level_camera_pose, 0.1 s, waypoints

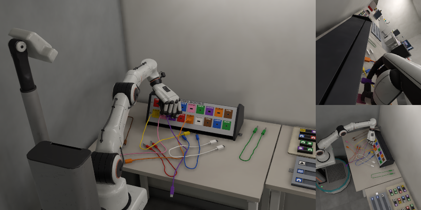R -14 1099 1775, -10 98 -18, 79 -4 -61, 1, tips 26 51 153, 27 82 157, 9 64 89, -14 61 80, -31 59 72. Base. Camera 1178, -3 50 87, 100 7 0
R496775694490598482579496439001t500500500i500500500m500500500r500500500l500500500 B500500500

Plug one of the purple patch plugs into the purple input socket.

R497775694490598481580496439000t502514495i503482489l501499501
